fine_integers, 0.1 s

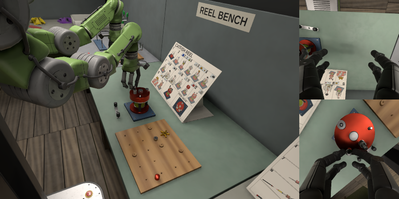R 457 196 131, 0 0 -100, -74 -67 0, 16, tips 18 -16 147, 18 16 146, -18 15 146, -18 -15 146. L 446 401 203, 0 0 -100, -1 100 0, 108, tips 18 62 147, 18 -62 146, -18 -62 147, -18 62 147. Base. Camera 191 -527 588, 38 73 -57, 90 -42 6
45662,19626,13073,28705,-12731,33,1551,1848,-1551,14684,1842,1600,14639,-1842,1498,14645,-1842,-1485,14614,44638,40100,20293,117,-31415,42,10829,1806,6241,14685,1842,-6187,14644,-1842,-6208,14677,-1842,6154,14679,0,0,0

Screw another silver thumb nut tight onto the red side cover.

46293,19948,13086,25496,-18299,24,0,1848,149,13884,1842,-800,13539,-1842,-902,13545,-1842,815,13514,44637,40105,20293,117,-31417,40,10827,1866,6266,14647,1842,-6176,14721,-1842,-6167,14710,-1842,6224,14666,-5,13,1
